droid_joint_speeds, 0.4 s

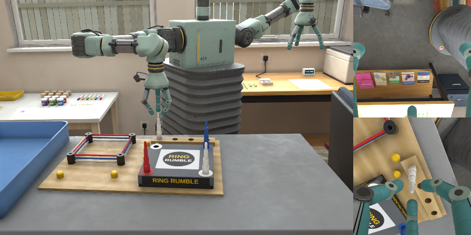R joints 100 84 -98 137 -123 108 106, 302 -349 146, 0 -1 -100, -3 100 -1, 31, tips 0 -23 147, 20 12 147, -20 12 147. L joints -7 114 34 124 -96 119 -86, 299 394 328, 0 -1 -100, 0 -100 1, 142, tips 0 82 147, 71 -41 147, -71 -41 147. Torso joints 339. Base. Camera 1346 -808 528, -83 43 -34, 47 88 -2

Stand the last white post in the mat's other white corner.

[-0.16, -0.04, -0.29, -0.02, -0.15, -0.41, 0.22, 0.78, 0.000, 0.000, 0.000, 0.000, 0.000, 0.000, 0.000, 0.000, 0.000, 0.01, 0.01, -0.01, 0.00, 0.01, 0.00, -0.01, 0.00, 0.000, 0.000, 0.000, 0.000, 0.000, 0.000, 0.000, 0.000, 0.000, -0.002, 0.000, 0.000, 0.000]
